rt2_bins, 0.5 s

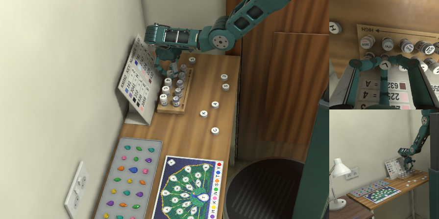R 527 -5 61, 1 0 -100, 7 100 0, 20, tips 0 -16 150, 17 10 150, -17 10 150. Base. Camera -205 1066 1258, 40 -55 -74, -86 -51 -9

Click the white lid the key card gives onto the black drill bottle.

0 128 129 142 128 128 128 226 128 128 128 128 128 128 128 128 128 128 128 128
